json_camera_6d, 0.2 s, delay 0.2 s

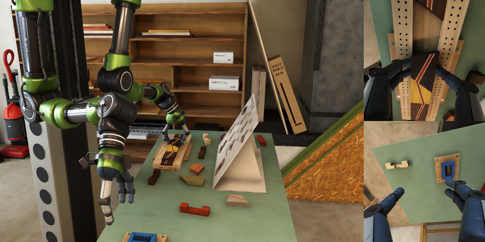R -153 208 881, 9 96 25, 23 -26 94, 83, tips 0 -50 145, 12 49 146, -12 49 147. L -28 93 1697, -1 95 32, 99 6 -14, 44, tips 0 30 145, 12 -32 146, -12 -32 146. Base. Camera 650, -1 -95 -31
{"right": {"position": [-0.153, 0.208, 0.881], "rotation": [-0.968, 0.029, 0.251, 0.235, -0.264, 0.935], "gripper": 0.083, "thumb": [0.000, -0.050, 0.145], "index": [0.012, 0.049, 0.146], "middle": [-0.012, 0.049, 0.147]}, "left": {"position": [-0.028, 0.093, 1.697], "rotation": [0.155, -0.314, 0.937, 0.988, 0.056, -0.144], "gripper": 0.044, "thumb": [0.000, 0.030, 0.145], "index": [0.012, -0.032, 0.146], "middle": [-0.012, -0.032, 0.146]}, "base": [0.000, 0.000, 0.000]}

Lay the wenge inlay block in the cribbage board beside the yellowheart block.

{"right": {"position": [-0.153, 0.208, 0.881], "rotation": [-0.968, 0.029, 0.251, 0.235, -0.265, 0.935], "gripper": 0.083, "thumb": [0.000, -0.050, 0.146], "index": [0.012, 0.050, 0.146], "middle": [-0.012, 0.050, 0.147]}, "left": {"position": [-0.029, 0.097, 1.699], "rotation": [0.156, -0.311, 0.938, 0.988, 0.048, -0.148], "gripper": 0.030, "thumb": [0.000, 0.031, 0.145], "index": [0.012, -0.031, 0.146], "middle": [-0.012, -0.031, 0.146]}, "base": [0.000, 0.000, 0.000]}
